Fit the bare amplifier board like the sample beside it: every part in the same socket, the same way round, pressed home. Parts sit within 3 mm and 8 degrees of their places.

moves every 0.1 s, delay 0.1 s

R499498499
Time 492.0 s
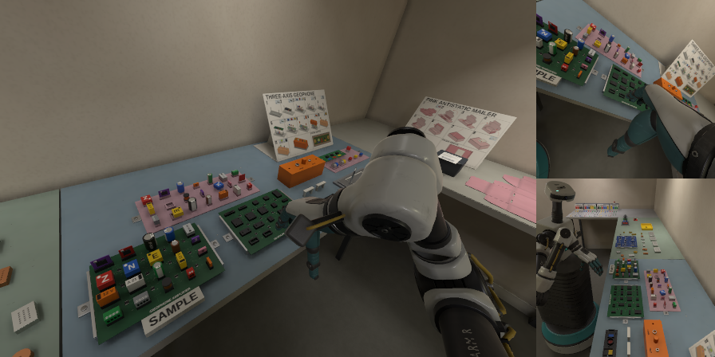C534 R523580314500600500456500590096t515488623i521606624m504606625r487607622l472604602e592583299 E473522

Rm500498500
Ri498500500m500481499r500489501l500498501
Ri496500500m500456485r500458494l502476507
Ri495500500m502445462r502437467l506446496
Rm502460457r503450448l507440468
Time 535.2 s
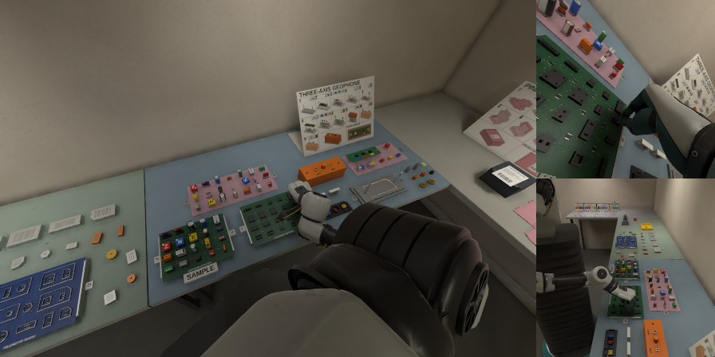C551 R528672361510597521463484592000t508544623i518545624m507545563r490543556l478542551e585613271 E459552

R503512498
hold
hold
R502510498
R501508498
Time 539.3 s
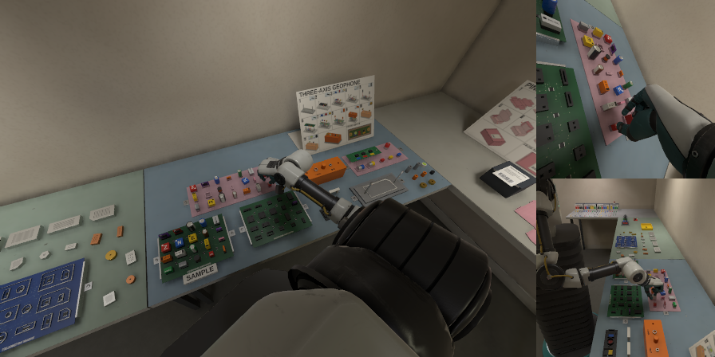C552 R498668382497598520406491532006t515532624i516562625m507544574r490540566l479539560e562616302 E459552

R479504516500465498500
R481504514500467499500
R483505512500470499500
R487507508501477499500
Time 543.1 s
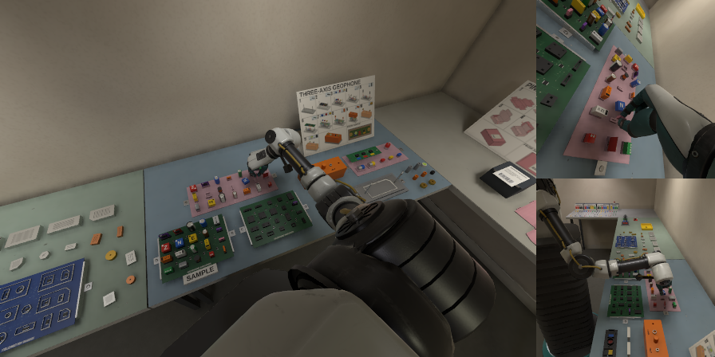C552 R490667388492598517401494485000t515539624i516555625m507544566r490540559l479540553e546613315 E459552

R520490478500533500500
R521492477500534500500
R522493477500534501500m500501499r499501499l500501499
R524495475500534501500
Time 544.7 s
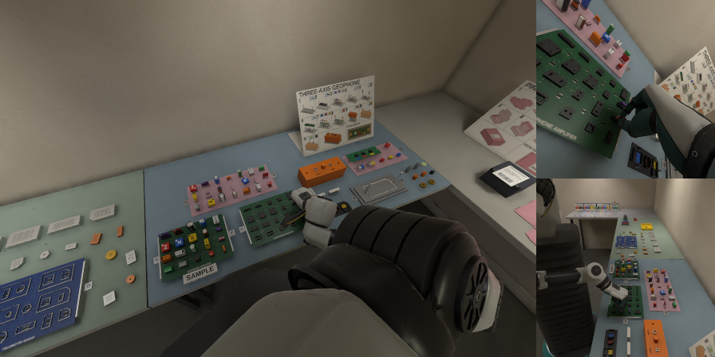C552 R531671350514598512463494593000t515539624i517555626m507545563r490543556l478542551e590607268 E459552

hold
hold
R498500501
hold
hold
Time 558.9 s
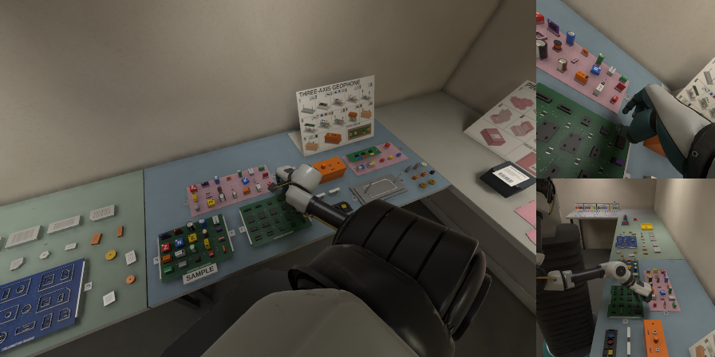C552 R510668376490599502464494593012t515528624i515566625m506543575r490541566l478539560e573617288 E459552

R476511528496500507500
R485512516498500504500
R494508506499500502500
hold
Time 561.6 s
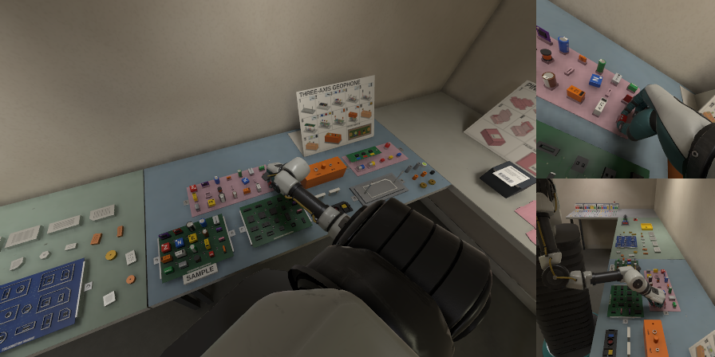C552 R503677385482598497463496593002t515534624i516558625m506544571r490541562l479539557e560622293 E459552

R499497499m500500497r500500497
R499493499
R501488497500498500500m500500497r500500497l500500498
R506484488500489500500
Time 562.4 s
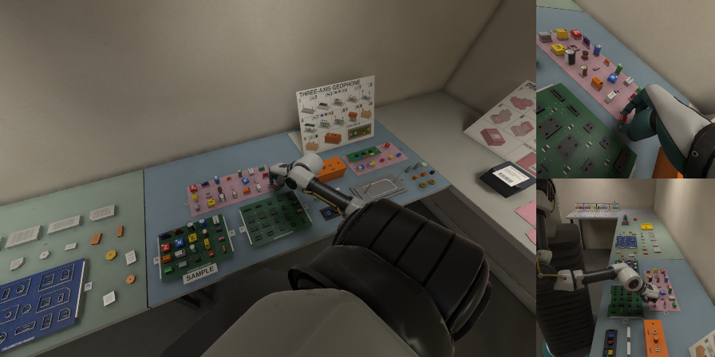C552 R508670373485598491432496574002t515533624i516557625m507544564r490541557l479540552e576612295 E459552

R517493459500460500500m500501499r500502499l500501499
R517494459499460500500
R517496458499459500500
R517498457499459500500
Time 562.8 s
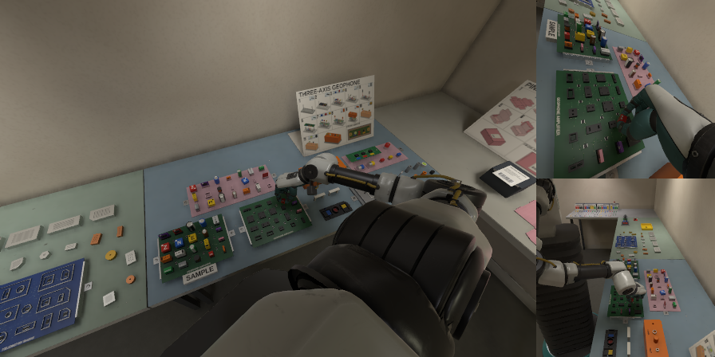C552 R516668355493599485403497523003t515533624i516557625m507545563r490543556l478541551e591590304 E459552

R517500457499460500500
R514504464499466501500
R509509476499476501500
R505509487499487500500
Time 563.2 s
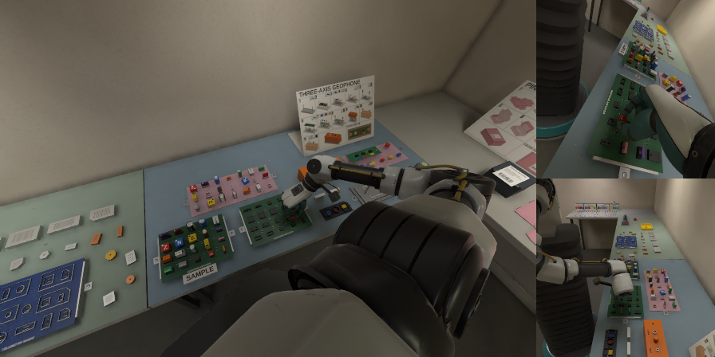C552 R524670338501599483406496467003t515533624i516557625m507545563r490543556l478541551e592587305 E459552

hold
R499500499
hold
hold
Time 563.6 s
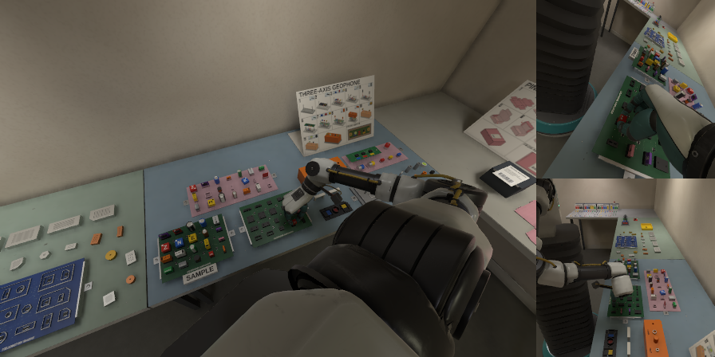C552 R524672337502598482407496464003t515533624i516557625m507545563r490543556l478541551e591590304 E459552

R499499500
R498500500500501500500
R498501500500502500500
R499501500
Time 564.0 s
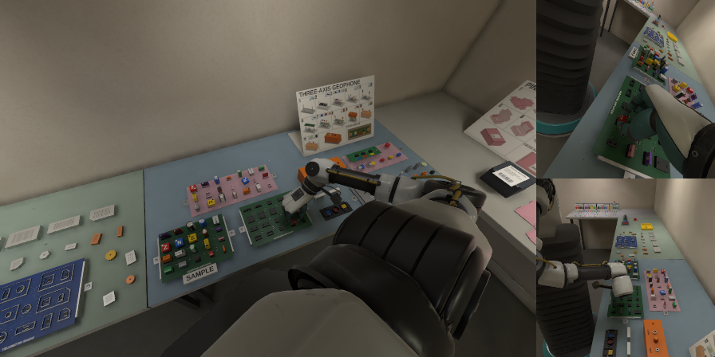C552 R524672337502598482406496465003t515533624i516557625m507545563r490543556l478541551e591591303 E459552

R499503499
R499504499
R499503499
hold
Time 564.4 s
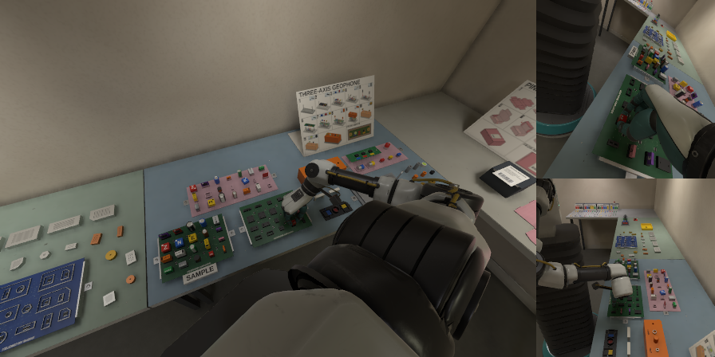C552 R524673337502598482406496465003t515533624i516557625m507545563r490543556l478541551e590592303 E459552

hold
R500504500t501519494i503481493m500500501r500500501l500500501
R500506500t503530488i506471486
R500508500t503532486i506469484
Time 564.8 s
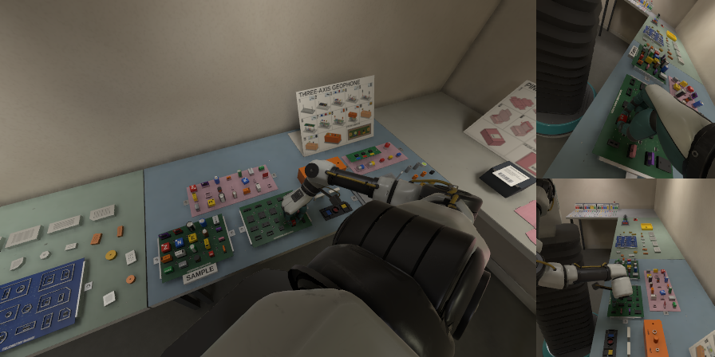C552 R524674337502598482406496465002t515534624i516557625m507545564r490543557l478541552e590593302 E459552

R501509500i506469483m500500499r500501499l500501499
R501509499
R501508500t504531486i506469483
R501509500
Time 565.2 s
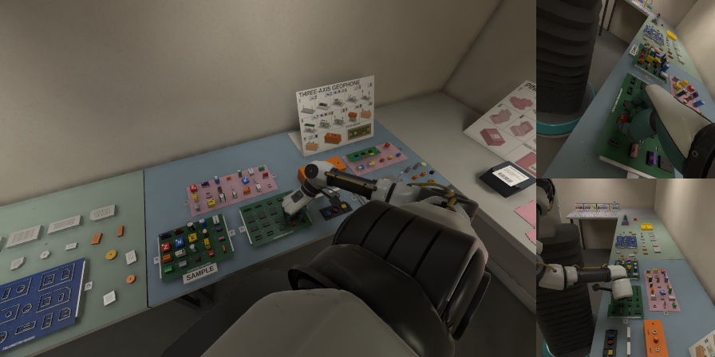C551 R524675338502598482406495465001t516535624i517556625m507545563r490543556l478542551e589595302 E459552

hold
hold
R501504499
R500500499t502524490i504476488
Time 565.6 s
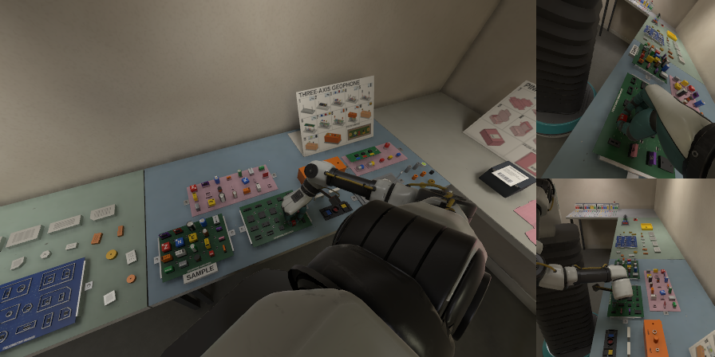C551 R524675338502598482406495465001t516535624i516557625m507545563r490543556l478542551e589595302 E459552

Rt501508498i502491497
Rt501499500i500501500
R500500499t500497500i499503500
Rt500496500
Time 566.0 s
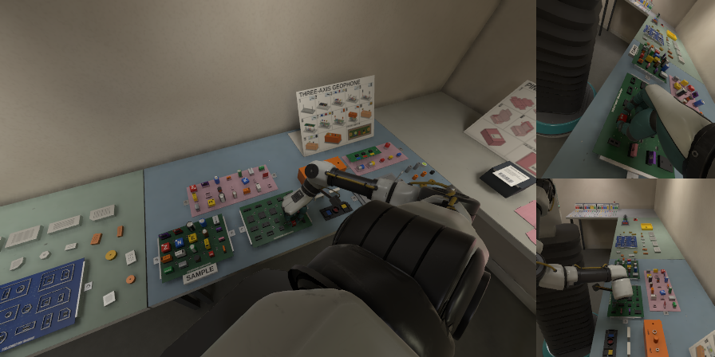C552 R524675337502598482406496466005t516533624i517560626m507545563r490543556l478542551e590594302 E459552

R499500499
R498497500t500500499
R498484502501501500500t500501500
R496471507501505500500t500502500
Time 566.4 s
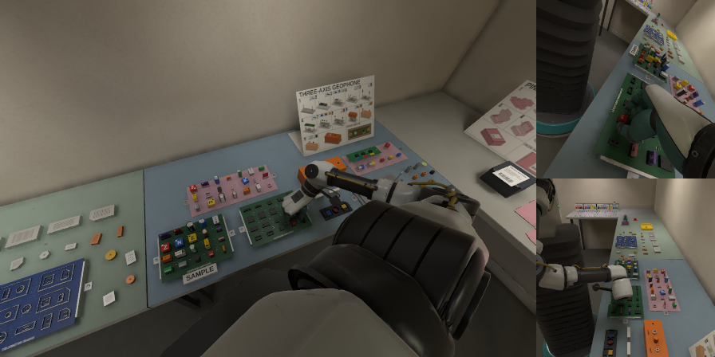C552 R524673338502598483406496466007t516531623i516560626m507545563r490543556l478542551e591591303 E459552

R489468521500514500500i499501500m500500502r500499502l500499501
R479471536499524500500t499500501i499502500m500499507r500497504l501497503
R471480544500530501500m500499505r500497505l501498506
R467489545500532501500m500497505r500497504l501499504
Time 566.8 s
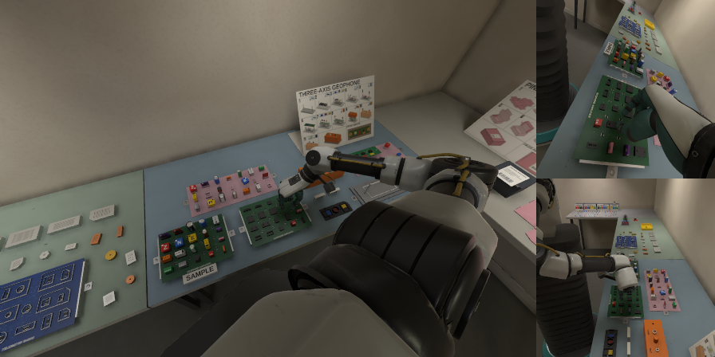C552 R516661351496598483400496497007t515531624i515562626m507544568r490541560l478540554e591582310 E459552

R463496543500532500500m499498504r500500505l500500502
R460499541501531500500l500500502
R456502538501531500500m500500502r500501503
R453504536501531500500m500501502r500500502
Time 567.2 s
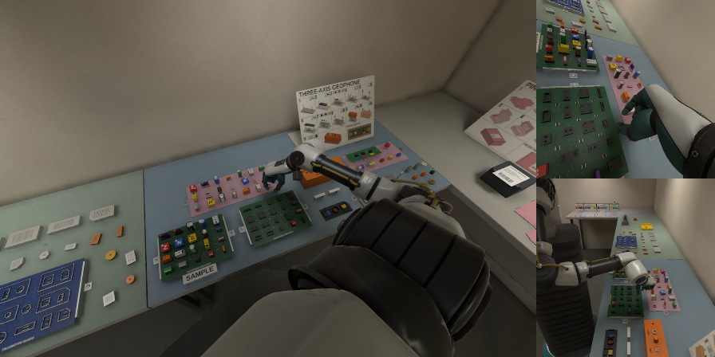C552 R499661370488598486410495542006t515531625i515563626m506542572r490540565l478540557e575606304 E459552

R451506533501529500500l500500502
R449508531501528500500
R447509528501528500500m500501501
R446510526501527499500m500501501
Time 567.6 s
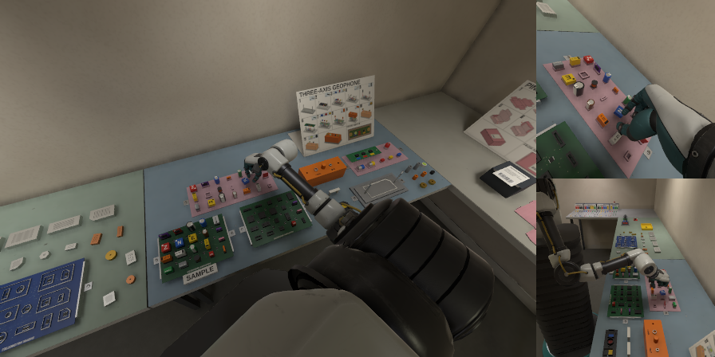C552 R478664384482598492436494576006t515531625i515563626m506543573r490540566l478540559e543623301 E459552

R449512522501524499500
R453514518501521499500
R466516510501515499500
R480515504501508499500
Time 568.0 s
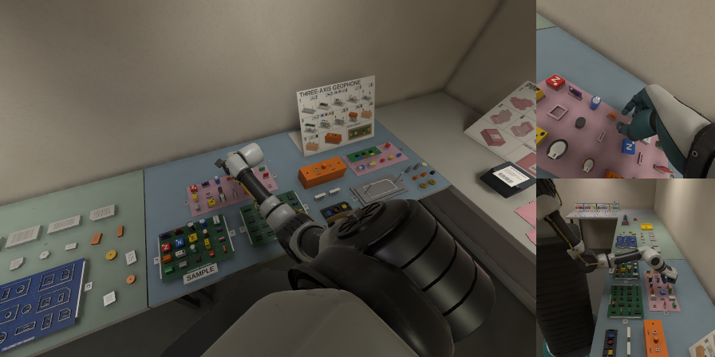C552 R460670393482598498461495592007t515531625i515563626m506543574r490540566l478540559e517622301 E459552

R491510500
R497502499501501500500
hold
hold
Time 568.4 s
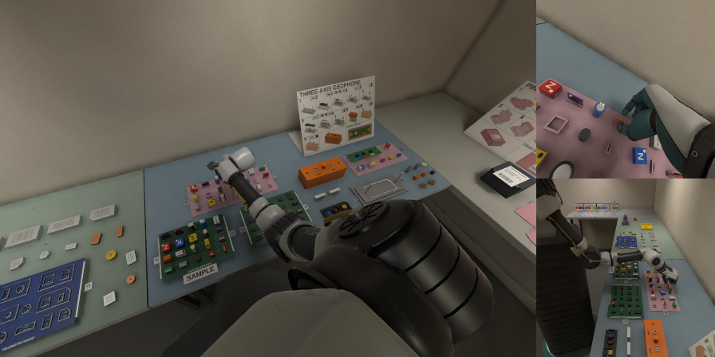C552 R458673394482598499464494593007t515531625i515563626m506543574r490540566l478540559e513622301 E459552

hold
hold
R500498498
hold
R500498498
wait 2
R500502498
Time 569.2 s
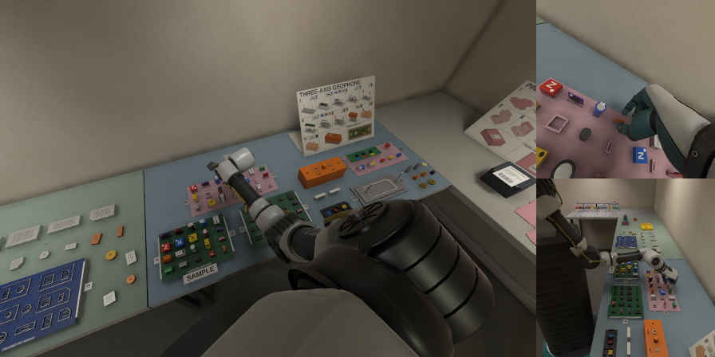C552 R458673393482598499464494593007t515531625i515563626m506543574r490540566l478540559e513622300 E459552

R501506498
R501508499
R500506499t500506500i501494500
R500503499
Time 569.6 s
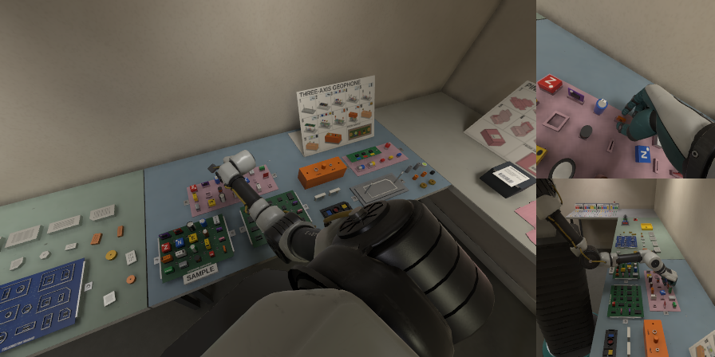C552 R458677393482598499464494593005t515533625i516561626m506543574r490540566l478540559e513622301 E459552

Rt500506500i501494500
Rt500505500i500494500
Rt500505500i500494500
Rt500502499i500497499
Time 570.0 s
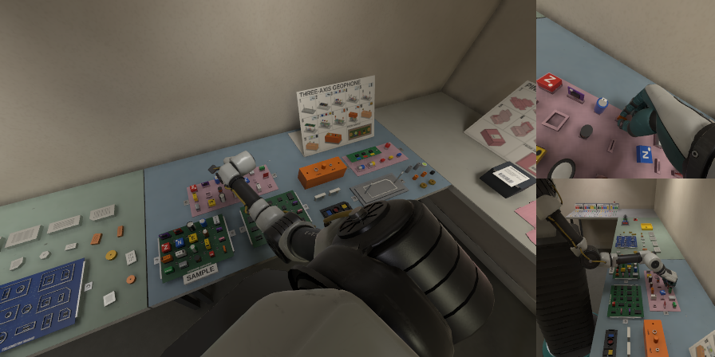C552 R458677393482598499464494593000t515538625i516556627m506543574r490540566l478540559e513622301 E459552

Rt500506497i501493497m500500499r500500499l501500499
Rt501510496i502491496m500500497r500500497l501500497
Rt501512496i501494497
R500498498t501511497i501495497m500500497r500500497l501500497
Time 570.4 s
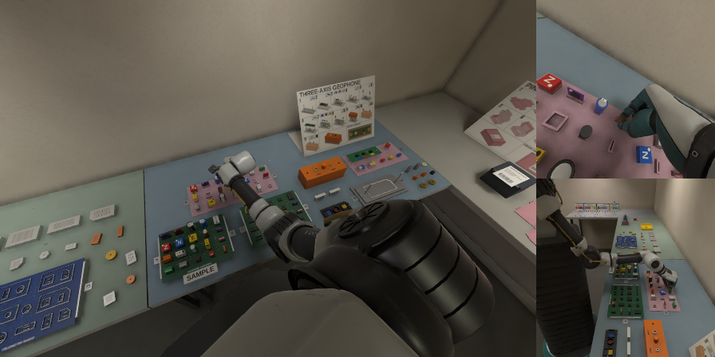C552 R458677393482598499464494593000t515537625i517552626m506543572r491540563l479540557e513622300 E459552

R500497497m500500497r500500497
R500493498i501493497m500500497l500500498
R502487497500501500500t501508497i502491496m500500497r499500497l500500498
R512480491500507500500
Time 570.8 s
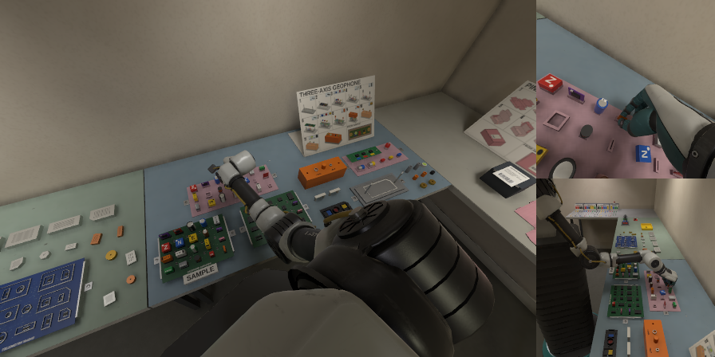C552 R459675393482598499465494593000t515539624i516555626m506544568r490540560l479540554e514622300 E459552

R525476482500514500500m500500497r500501497l500501498
R539478472500522500500
R548484465500528500500i501491497m500500497r500501498l500501498
R551490462500531500500
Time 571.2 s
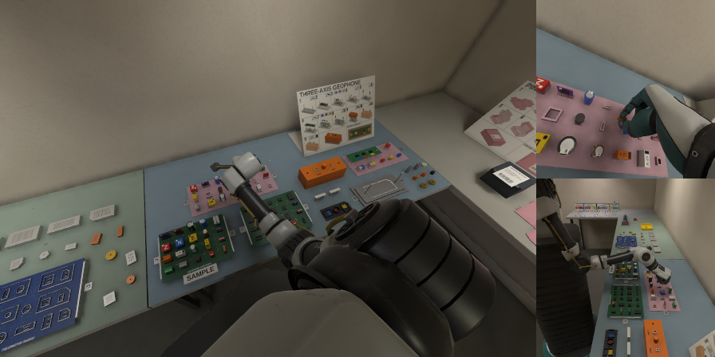C552 R474666382482598505494494600000t515539624i517555625m506544565r490541557l479541552e525629287 E459552

R552492462500532500500
R552494463500531500500m500501499r500501499l500501499
R552496463500531499500
R552497463500532499500
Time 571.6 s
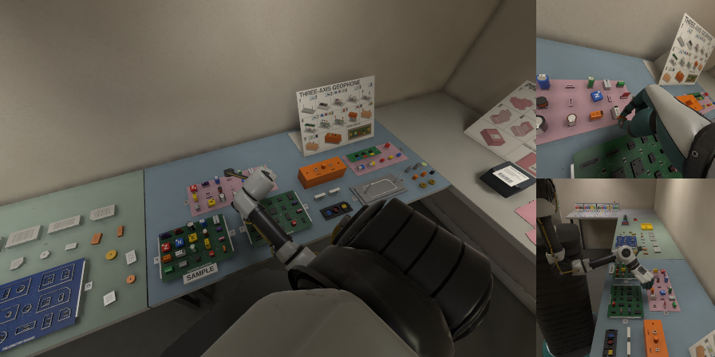C552 R497664367486598513540494592000t515539624i516555625m506545563r490542556l478542551e536632271 E459552

R553498462499532500500r499502499
R553500463499532500500
R552502464500531499500
R550506465500530499500
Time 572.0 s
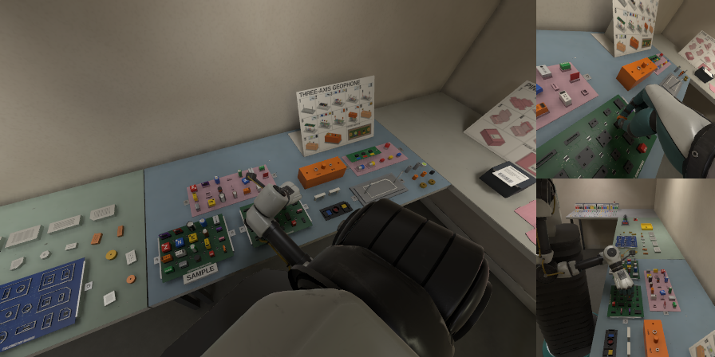C552 R520664351493598518577494564000t515539624i516555625m506545563r490543555l478542551e548631260 E459552

R545510468499528499500
R531514478499520499500
R517517488499511499500
R506512495499505499500
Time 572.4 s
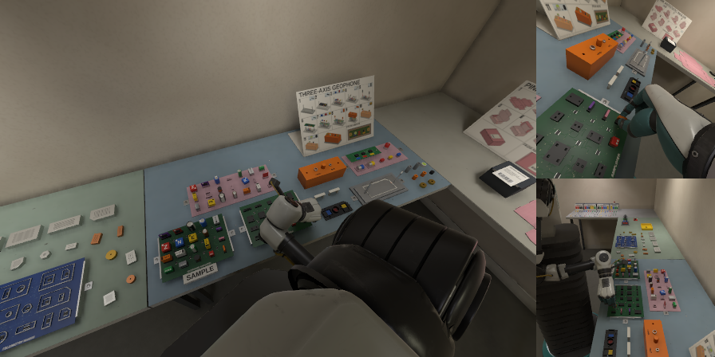C552 R534670341499598519592494538000t515539624i516555625m506545563r490543555l478542551e556628256 E459552

hold
R498499500500500500500
R499499500
R499499500500501500500
R498500500500504500500
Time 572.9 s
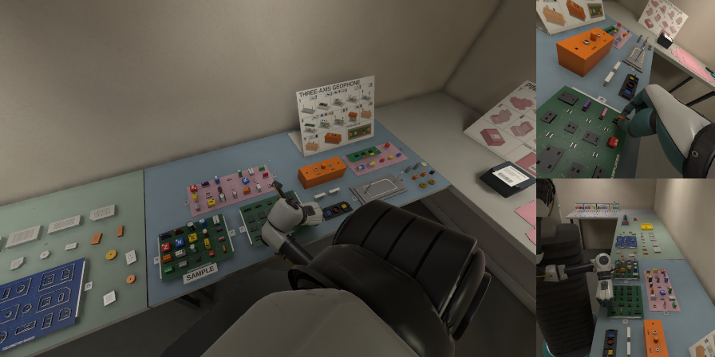C552 R535671341499598519593494536000t515539624i516555625m506545563r490543555l478542551e556628256 E459552

R497501500500507500500
R497501500500506500500
R498501500
R499502499
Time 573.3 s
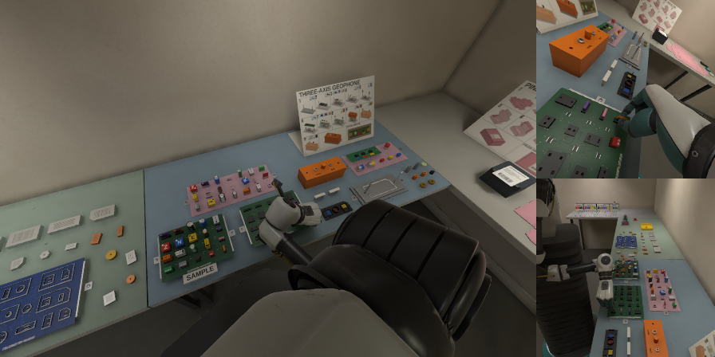C552 R535672341500598519595494529000t515539624i516555625m506545563r490543555l478542551e554629257 E459552

R500503499
hold
hold
hold
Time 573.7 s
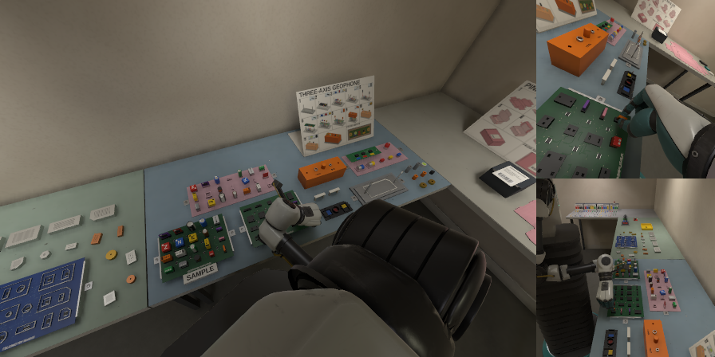C551 R535673341500598519596494529000t515539624i517555625m506545563r490543555l478542551e554629257 E459552

R499498500
R499496500
R498496500
R498497500500499499500
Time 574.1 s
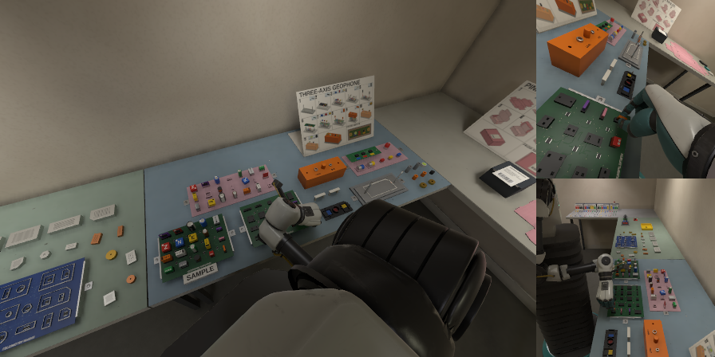C552 R535672341500598519595494529000t515539624i516555625m506545563r490543555l478542551e554629257 E459552

hold
R499500500
R499502500
R499503500
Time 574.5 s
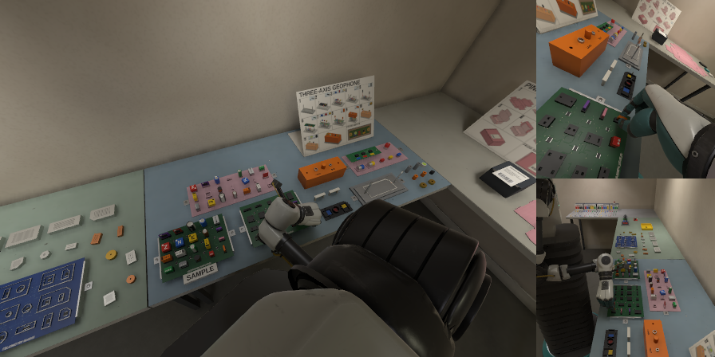C552 R535672341501598519595494530000t515539624i516555625m506545563r490543555l478542551e553629257 E459552

hold
hold
R498501499501500498500t502510497i502488496r500500501l500500501
R498501499501500496500t503519493i503480491m500500501l501499501
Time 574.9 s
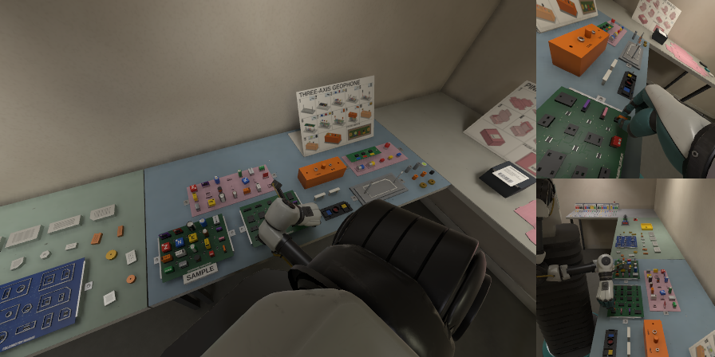C552 R535673341501598519595494530000t515539624i516555625m506545563r490543555l478542551e553629257 E459552

R498502499502500495500t504526488i505473486
R497504500502500495500i504472486
R497506500501500495500m500500499
R498507499i505473486r500500499l500501499
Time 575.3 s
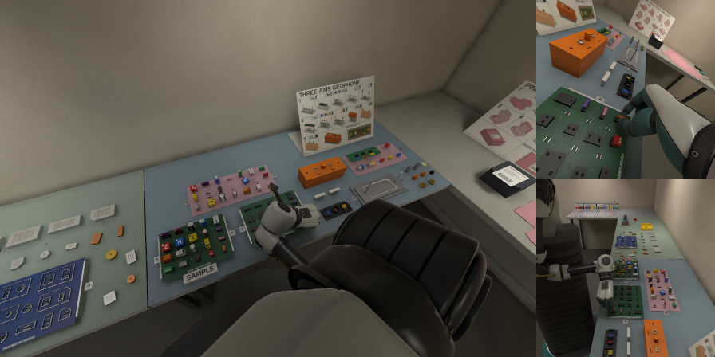C551 R534673341508597522594485530000t515541624i517554626m506545564r490543557l479541552e549630256 E459552

R499507499500500499500
hold
hold
R499504499t505529486i507468482
